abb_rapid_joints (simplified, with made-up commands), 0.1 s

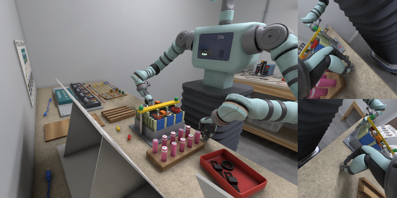R joints 17 45 -30 105 100 -83 -33, 355 -187 19, 0 0 -100, 3 100 0, 1, tips 13 29 104, 13 49 105, 5 37 55. L joints 12 44 -28 110 101 -89 -34, 320 184 19, -1 0 -100, 7 100 0, 1, tips 13 -30 104, 13 -51 105, 6 -37 56. Torso joints 353. Base. Camera 831 476 378, -55 -76 -34, -81 58 2
T_ROB_R: MoveAbsJ [16.6,45.1,-30.3,104.8,100.0,-82.7,-32.8], v10, fine, tool0;
T_ROB_R: g_MoveTo 1.3;
T_ROB_R: Set_thumb [12.9,29.0,103.9];
T_ROB_R: Set_index [13.3,49.0,105.0];
T_ROB_R: Set_middle [5.3,36.8,55.4];
T_ROB_L: MoveAbsJ [12.1,44.2,-28.1,109.6,101.5,-88.5,-34.2], v10, fine, tool0;
T_ROB_L: g_MoveTo 0.9;
T_ROB_L: Set_thumb [12.9,-30.4,104.0];
T_ROB_L: Set_index [13.1,-50.6,104.8];
T_ROB_L: Set_middle [5.6,-37.3,55.9];
Set_torso [353.4];
Set_base [0.0,0.0,0.0];

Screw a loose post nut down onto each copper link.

T_ROB_R: MoveAbsJ [18.7,48.4,-29.8,109.3,103.1,-84.3,-27.6], v200, fine, tool0;
T_ROB_R: g_MoveTo 0.2;
T_ROB_R: Set_thumb [14.7,43.6,98.5];
T_ROB_R: Set_index [16.0,33.6,99.0];
T_ROB_R: Set_middle [5.3,36.9,53.8];
T_ROB_L: MoveAbsJ [13.9,47.2,-26.8,114.3,105.2,-90.9,-28.6], v200, fine, tool0;
T_ROB_L: g_MoveTo 0.0;
T_ROB_L: Set_thumb [14.8,-44.6,99.3];
T_ROB_L: Set_index [16.1,-36.7,99.9];
T_ROB_L: Set_middle [5.6,-37.3,54.2];
